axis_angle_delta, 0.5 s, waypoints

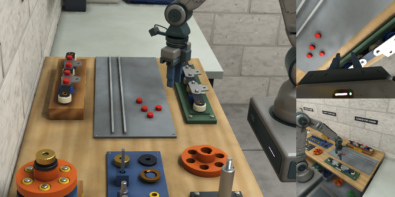R 417 -146 59, -1 0 -100, -60 -80 1, 34. Base. Camera 643 1259 698, -9 -89 -44, -100 8 5

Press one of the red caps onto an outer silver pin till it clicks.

position: 5.4 8.1 -2.2; rotation: 0.00 0.00 1.00 35.6
base: 0.0 0.0 0.0
